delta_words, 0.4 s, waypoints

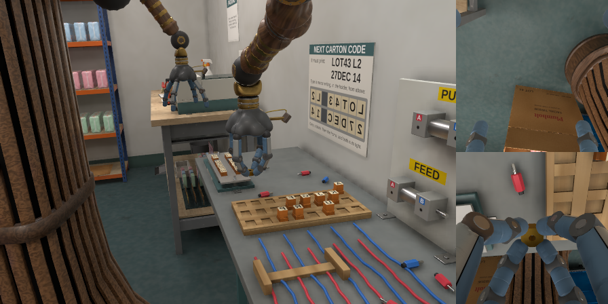R 49 346 947, 0 100 -1, -62 -1 -79, 22, tips 0 -20 179, 21 0 179, 0 22 179, -21 0 179. L -213 249 1605, 0 100 0, 93 0 -37, 195, tips 0 110 179, 110 0 179, 0 -110 179, -110 0 179. Base. Camera 1271, -1 30 96, 100 5 0

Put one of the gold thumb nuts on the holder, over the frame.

R left 42 down 3 away 95 ccw 28 close 14t500508496i488500494m500488494r511500494 L up 1 B500500500
